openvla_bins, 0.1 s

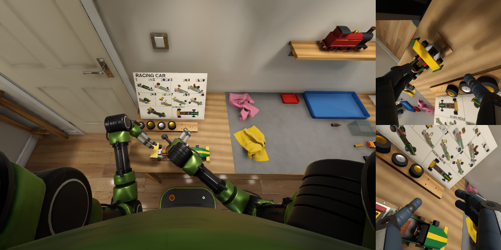R -36 58 793, 18 -43 89, 68 -59 -43, 64, tips 0 -41 145, 12 40 146, -12 40 146. L -211 77 814, 48 51 72, -56 -45 69, 101, tips 0 60 146, 12 -58 147, -12 -59 147. Base. Head 0 62. Camera 1684, 0 -47 -88

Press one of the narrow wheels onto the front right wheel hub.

123 124 130 139 130 105 131 128 128 128 128 128 128 128 128 128 125 125 131 120 130 101 205 128 128 128 128 128 128 128 128 128 128 128 128 128 128
